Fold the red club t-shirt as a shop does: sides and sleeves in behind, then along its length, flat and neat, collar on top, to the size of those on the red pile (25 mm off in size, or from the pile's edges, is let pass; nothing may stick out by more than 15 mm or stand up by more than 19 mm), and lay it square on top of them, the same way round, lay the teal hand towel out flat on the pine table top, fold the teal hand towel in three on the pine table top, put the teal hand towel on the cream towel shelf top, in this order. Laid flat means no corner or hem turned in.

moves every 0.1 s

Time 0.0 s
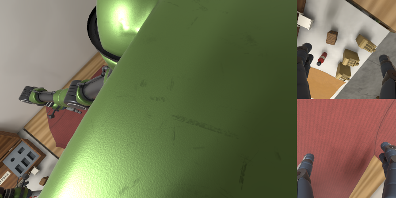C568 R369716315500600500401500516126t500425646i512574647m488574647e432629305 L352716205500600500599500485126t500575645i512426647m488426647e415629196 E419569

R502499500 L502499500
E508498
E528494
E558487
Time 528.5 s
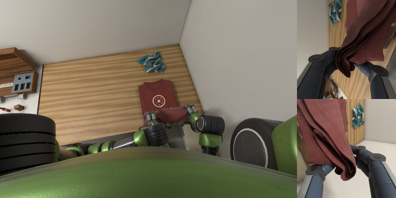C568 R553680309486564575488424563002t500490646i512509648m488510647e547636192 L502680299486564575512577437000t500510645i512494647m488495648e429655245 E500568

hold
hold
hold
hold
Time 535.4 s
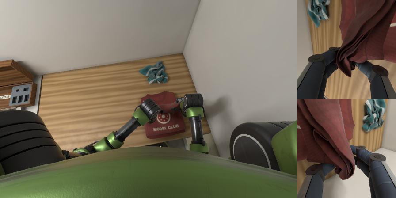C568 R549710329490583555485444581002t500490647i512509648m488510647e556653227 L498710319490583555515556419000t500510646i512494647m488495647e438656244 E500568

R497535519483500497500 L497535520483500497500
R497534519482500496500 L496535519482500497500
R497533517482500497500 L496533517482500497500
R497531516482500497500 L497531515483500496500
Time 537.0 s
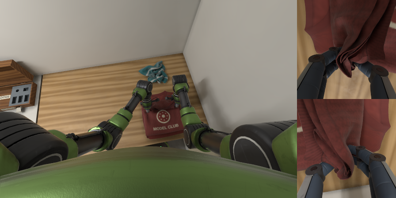C568 R547736341498599510482490598002t500489647i512508647m488509647e553654270 L496736331498599510519510402000t500510646i512495646m488495647e455654269 E500568

hold
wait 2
R500498499 L499499498
R500494496503500501500 L500494496503500501500
R501488492505500501500 L501488492506500501500
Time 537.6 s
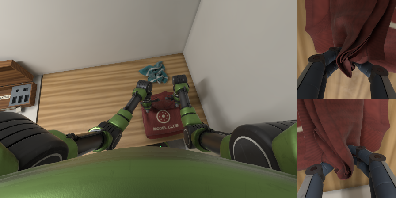C568 R547735340498599511482489598002t500489647i512508647m488509647e553654269 L496736331498599511519511402000t500510646i512495646m488495647e455654268 E500568

R502480486509500502500 L502479487509500502500
R503473482512500502500 L502473482512500502500
R503467479515500502500 L503466479515500503500
R503464478517500503500 L503464477517500503500
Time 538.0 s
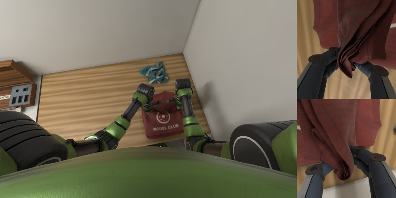C568 R548727336495597524482476595002t500489647i512508647m488509647e555656253 L497727326495597524518524405000t500510646i512494646m488495647e450656257 E500568

R503464478517500503500 L504464478517500503500
R503467480515500503500 L503467480515500503500
R503473484512500502500 L502473485512500502500
R502480489509500501500 L501480489509500501500
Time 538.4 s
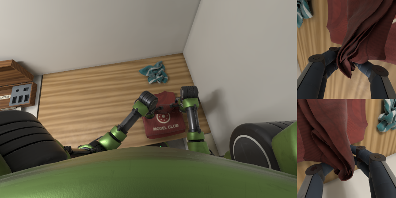C568 R549715330492591542483458589002t500489647i512509648m488509647e556655236 L498715320492590542517543411000t500510646i512494646m488495647e443656248 E500568

R501488494 L501489493505500501500
R500495497
R500499499501500500500
hold
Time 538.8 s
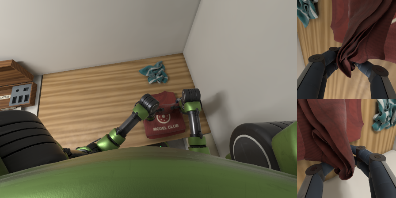C568 R550712328492589546484454587002t500490647i512509648m488509647e556655232 L499712318491588546517547413000t500510646i512494646m488495647e441656246 E500568

hold
hold
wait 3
R499499500 L499499500
R497499501 L497499501 B499498500
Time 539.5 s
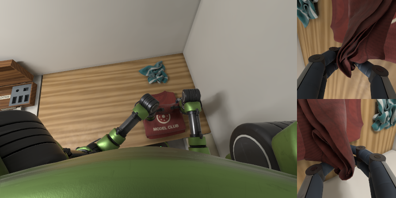C568 R550712328492588546484453587002t500490647i512509648m488509647e556654232 L499712319491588546517547413000t500510646i512494646m488495647e441656246 E500568

R496499502 L496499503 B497497500
R495499503 L495500504 B495495500
R494499504 L494499504 B494494500
R492499506 L492499505 B493493500
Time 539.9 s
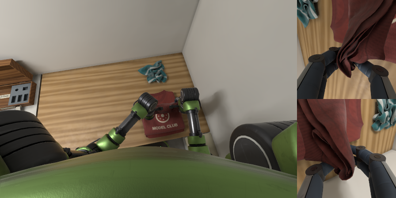C568 R548712330492588546484453587002t500490647i512509648m488509647e556655233 L497712320491588546517547413000t500510646i512494646m488495647e441656246 E500568

R491500508 L491499507 B492492500
R490500509 L489500510 B491491500
R488500510 L488500511 B491490500
R488499511 L488500511 B490489500
